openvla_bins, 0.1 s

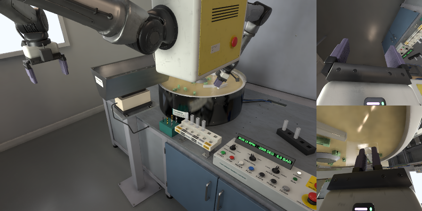R 412 -149 1425, -41 78 47, -8 48 -87, 16. L -376 -107 704, 6 87 48, 72 -37 59, 94. Base. Camera 858, -6 -87 -48

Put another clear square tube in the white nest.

127 126 122 128 136 130 27 128 128 128 128 128 128 255 128 128 128
